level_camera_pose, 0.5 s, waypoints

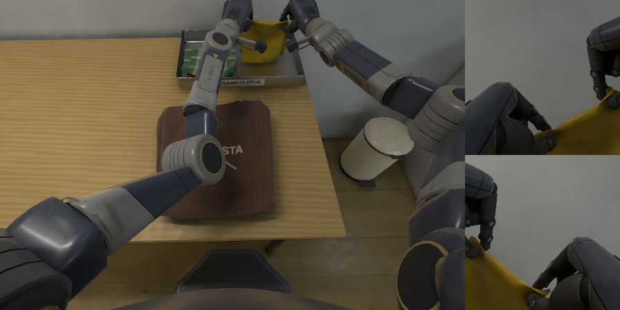R 158 411 717, -31 66 69, -18 -75 63, 1, tips 18 31 124, 17 49 125, 6 45 63, -11 43 56, -22 42 51. L 52 408 710, 29 65 70, -16 75 -64, 0, tips 17 -37 125, 17 -55 127, 7 -45 63, -11 -43 56, -22 -42 51. Base. Head 0 60. Camera 1367, 0 87 49, 100 0 0
R539603429469566569482425563001t500500500i500500500m500500500r500500500l500500500 L513602428529565570484575436000t500500500i500500500m500500500r500500500l500500500 B500500500 E500500

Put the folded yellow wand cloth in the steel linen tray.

R539613417470573561484433572000t499515495i503481491m500500501l501500500 L513612416543573553476566429000t499482493i503521492m500501500
